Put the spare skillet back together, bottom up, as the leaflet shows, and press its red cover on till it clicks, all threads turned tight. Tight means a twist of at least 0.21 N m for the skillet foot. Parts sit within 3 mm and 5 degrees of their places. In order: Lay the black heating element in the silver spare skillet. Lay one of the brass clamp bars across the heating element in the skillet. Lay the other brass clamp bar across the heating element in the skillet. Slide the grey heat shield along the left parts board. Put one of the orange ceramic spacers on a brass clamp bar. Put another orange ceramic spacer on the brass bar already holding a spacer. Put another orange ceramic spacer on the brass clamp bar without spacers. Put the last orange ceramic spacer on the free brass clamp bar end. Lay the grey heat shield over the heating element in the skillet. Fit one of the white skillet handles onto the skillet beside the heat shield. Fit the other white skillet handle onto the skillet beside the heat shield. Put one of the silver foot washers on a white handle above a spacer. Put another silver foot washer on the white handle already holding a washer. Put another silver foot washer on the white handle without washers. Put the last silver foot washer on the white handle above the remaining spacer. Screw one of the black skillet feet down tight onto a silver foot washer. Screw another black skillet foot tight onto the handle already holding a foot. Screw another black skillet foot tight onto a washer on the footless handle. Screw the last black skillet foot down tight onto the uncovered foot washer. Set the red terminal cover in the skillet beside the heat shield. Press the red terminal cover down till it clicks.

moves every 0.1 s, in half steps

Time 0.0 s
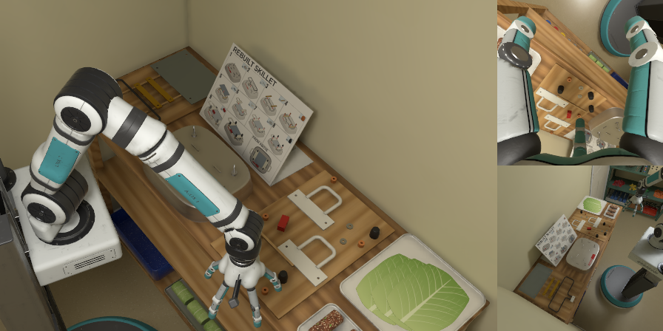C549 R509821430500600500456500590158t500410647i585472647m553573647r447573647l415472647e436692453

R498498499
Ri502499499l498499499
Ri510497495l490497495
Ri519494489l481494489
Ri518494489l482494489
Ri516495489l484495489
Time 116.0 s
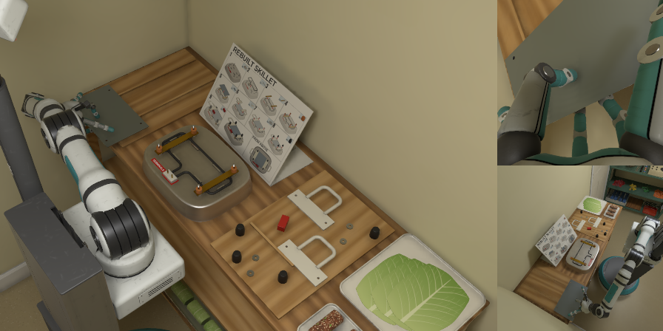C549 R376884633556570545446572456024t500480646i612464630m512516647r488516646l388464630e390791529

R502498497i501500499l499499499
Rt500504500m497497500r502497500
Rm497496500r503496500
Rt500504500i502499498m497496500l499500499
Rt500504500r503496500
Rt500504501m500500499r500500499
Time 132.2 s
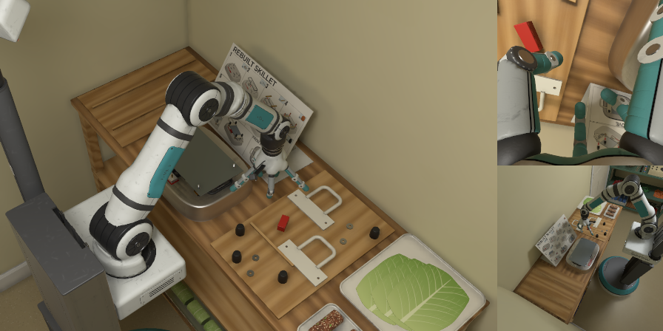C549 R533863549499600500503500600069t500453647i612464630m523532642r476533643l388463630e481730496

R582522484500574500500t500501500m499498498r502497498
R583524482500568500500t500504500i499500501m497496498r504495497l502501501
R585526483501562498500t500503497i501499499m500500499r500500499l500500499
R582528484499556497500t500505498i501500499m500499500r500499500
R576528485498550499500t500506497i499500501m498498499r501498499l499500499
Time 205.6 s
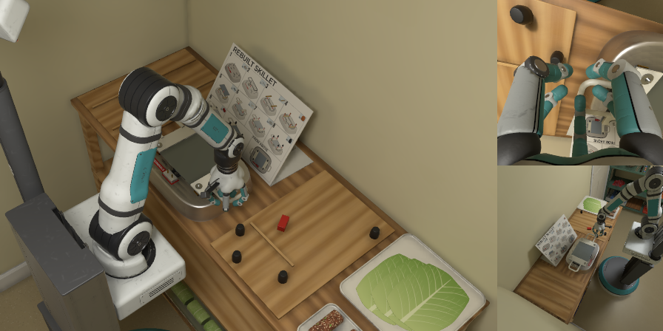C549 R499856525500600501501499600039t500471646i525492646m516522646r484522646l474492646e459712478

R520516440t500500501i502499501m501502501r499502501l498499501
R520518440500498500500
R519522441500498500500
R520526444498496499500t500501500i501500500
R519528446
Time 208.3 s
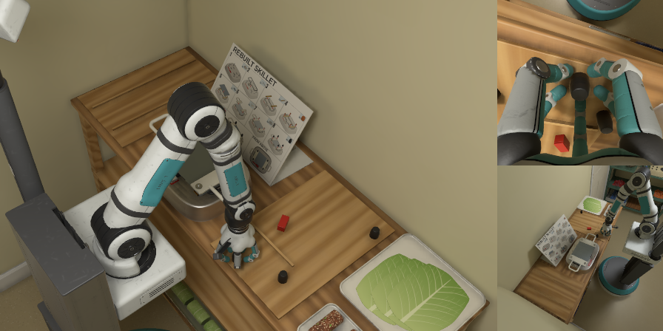C549 R507882494499600500497500600042t500471647i528491647m517524647r483524647l472491647e482722480

R501500498
hold
Rt500504500i496501500m498496500r502496500l504501500
Rt500505500i495502500m497495500r503495500l505502500
Rt500505500l506502500
Rt500505500i495502500m496495500r504495500l506502500
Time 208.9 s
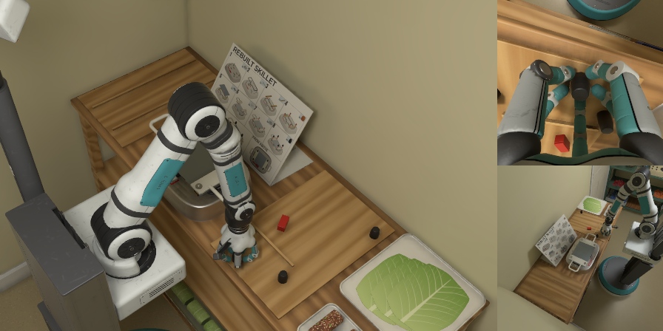C549 R507883494500600500497500600034t500475647i524492647m515520647r485520647l476492647e482722480

Rt500505500i495502500m496495500r504495500l506502500
Rt500505500i495501500m496495500r504495500l506502500
Rt500500499m499499499r501499499l502501499
Rt500507496i491503495m494491494r506492494l510503494
Rt500513493i483506490m489484489r511485489l518506489
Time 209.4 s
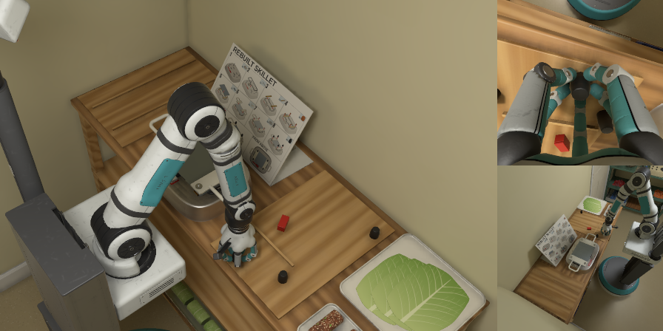C549 R507882494500600500497500600026t500479647i520493647m512517647r488517647l480493647e482722480

Rt500517491i477508485m485480485r514480486l523508485
Ri478507486r513481487
Rm486481486
Rl522507487
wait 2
R498492499
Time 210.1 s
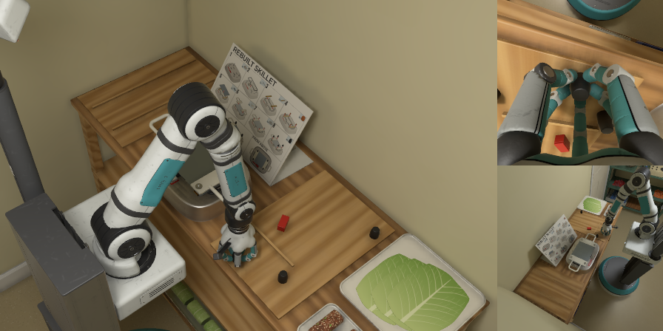C549 R507883494500600500497500600023t500480646i519494646m512516646r489516646l481494646e482722480

R498482499500498500500
R498472499500492500500
R495462501500484500500
R484446519500464500500
R474434536500442500500
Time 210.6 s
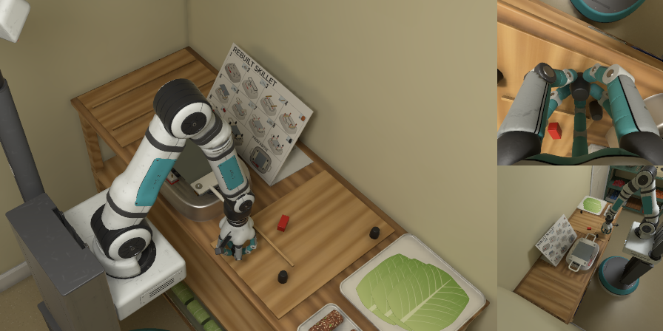C549 R506873496500600500482500598023t500480646i519494646m512516646r489516646l482494646e473716476

R462434552500422500500
R456440562502406501500
R454452565501398503500
R454460565501398503500
R454466565502398501500
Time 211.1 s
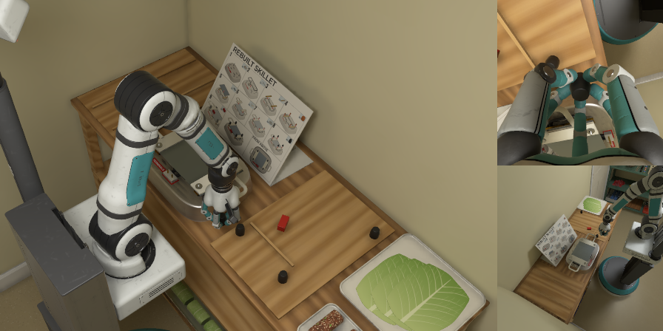C549 R494858514500600499412500548023t500480646i519494646m512516646r489516646l482494646e456710474

R454470565502398501500
R452474569502398501500
R449476574502400501500
R447482576501408503500
R450490572501420503500
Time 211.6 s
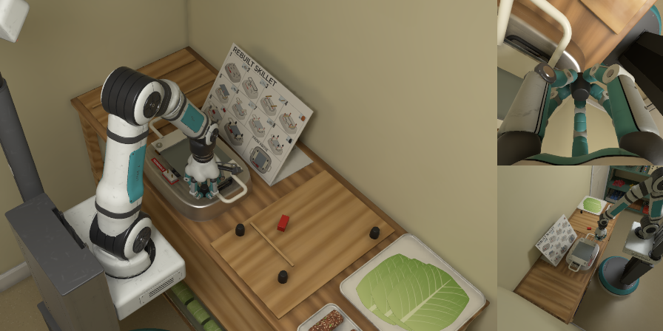C549 R480852534500600499410500456023t500480646i519494646m512516646r489516646l482494646e450710477

R461502558502442501500
R472510539502466501500
R486508520502484501500
hold
hold
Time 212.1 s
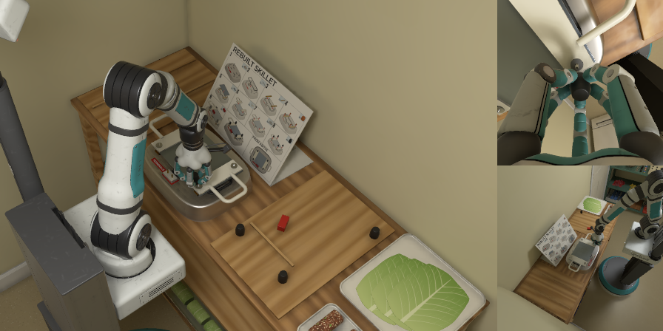C549 R473853544500600499428500430023t500480646i519494646m512516646r489516646l482494646e450712484

hold
R508508502
R515516507
R515518507
R508514502
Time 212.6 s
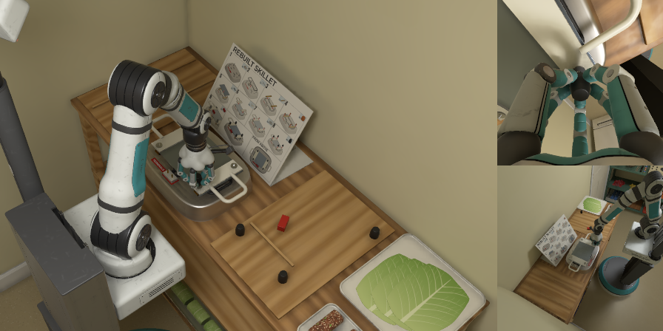C549 R476856546500600500428499431023t500480646i519494646m512516646r489516646l482494646e452713487

R503510499
R499508497501500498500
R499508497
R499508497500506500500
R501504498500544500500i478508486m487481487r512482488l522506487
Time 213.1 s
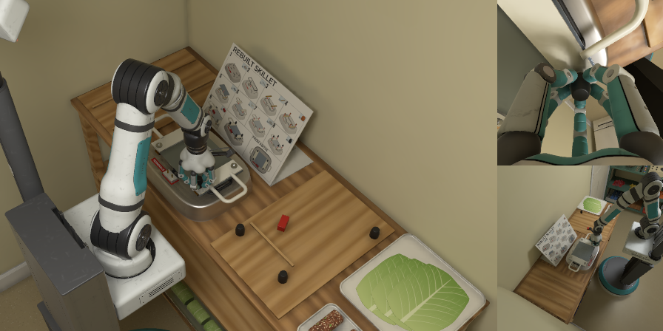C549 R476859546500600500427500432023t500480646i519494646m511516646r489516646l481494646e453715490

R501500498500586500500
R502498497500602500500
R502498497500604500500
R502500497500606500500
R502498497500606500500
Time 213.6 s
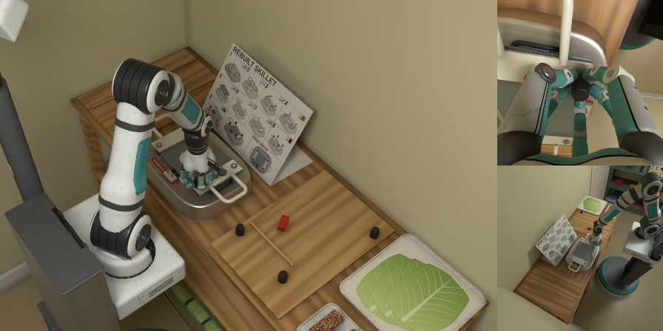C549 R476859546500600499402500517023t500480646i519494646m512516646r488516646l481494646e453715490

R502498497500606500500
R502500497500606500500
R500500496500604500500
R500498496500604500500
R500500496500604500500
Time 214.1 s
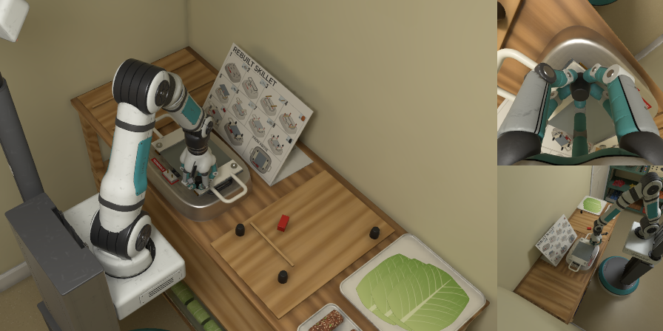C549 R476859546499600500453499588023t500480646i519494646m512516646r488516646l481494646e453715490

R500500496500602500500
R500498496500600500500
R500500496500600500500
R500500496500600500500
R500500496500600500500
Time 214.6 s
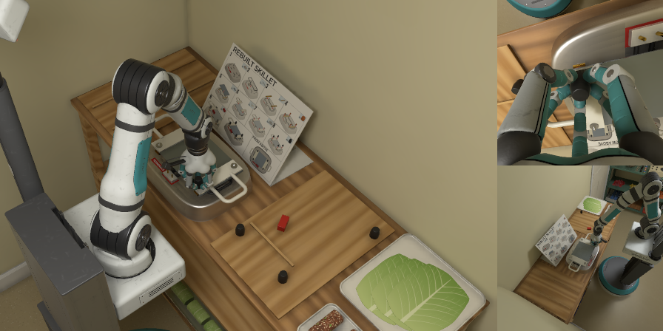C549 R476859546499600501555499583023t500480646i519494646m512516646r489516646l482494646e453715489

R500500496500600500500
R500500496500598500500
R500500496500598500500
R500500496500600500500
R500500496500600500500
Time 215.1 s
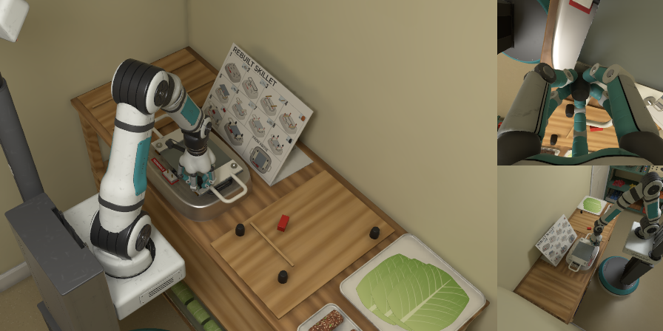C549 R476859546500600501600499503023t500480646i519494646m512516646r489516646l482494646e453715489

R500500496500600500500
R499500497500600500500
R499500497500600500500
R500500496500600500500
R499500497502600501500
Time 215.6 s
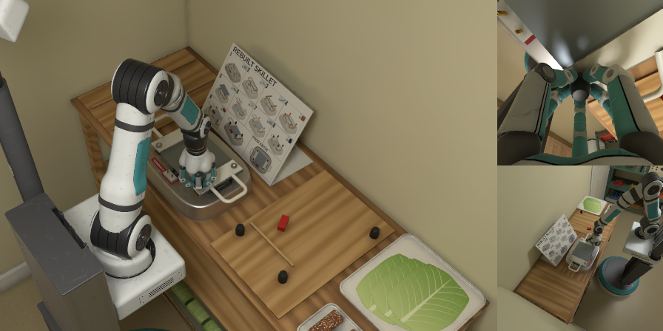C549 R476860546501600500559500420023t500480646i519494646m512516646r489516646l481494646e453715489

R499500497502600501500m486482487r513482487
R499500497500600500500
R499500497500592500500
R502500497500554500500
hold
